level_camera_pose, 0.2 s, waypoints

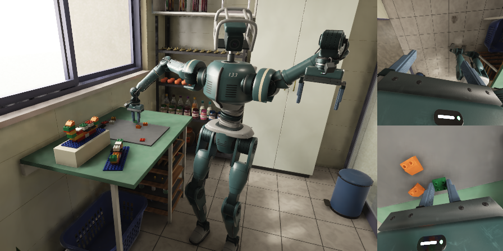R -356 640 1659, 0 100 0, -94 0 34, 30. L 460 229 827, 0 100 0, -83 0 56, 110. Base. Camera 679, 1 37 93, 100 -4 0
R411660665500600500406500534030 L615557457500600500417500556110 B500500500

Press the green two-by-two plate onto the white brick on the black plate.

R411653656501600500405501531020
